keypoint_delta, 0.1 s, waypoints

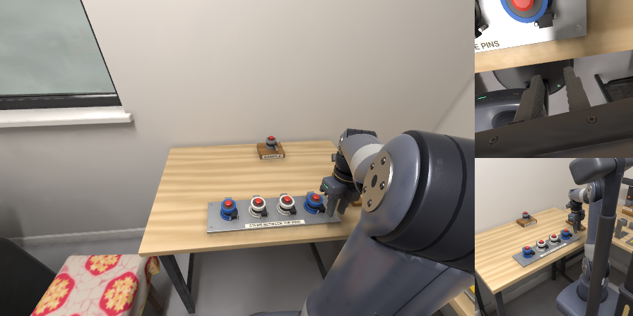R 294 484 360, 3 99 -12, 97 0 23, 27. Base. Camera 584, 0 62 79, 100 0 0

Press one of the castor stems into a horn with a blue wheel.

R512510571532488448524487468 B501500500
